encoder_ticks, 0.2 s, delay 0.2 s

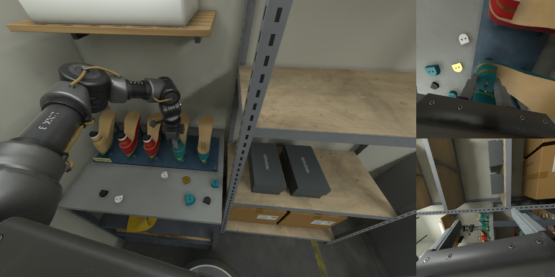R joints -47 1 -11 63 14 79 -91, 75 -215 -26, 99 9 10, 11 -11 -99, 110. L joints 93 28 -117 75 -66 9 57, 600 289 163, 0 0 -100, 99 14 0, 37. Torso joints 851. Base. Camera 127 19 747, 67 16 -73, 23 -97 0
1513,2064,1919,2769,2210,2949,1015,110,3102,2362,719,2902,1301,2145,2696,37,851,0,0,2048

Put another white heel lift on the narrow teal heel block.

1513,2064,1919,2769,2209,2949,1015,110,3109,2364,721,2908,1294,2148,2698,50,851,0,0,2048
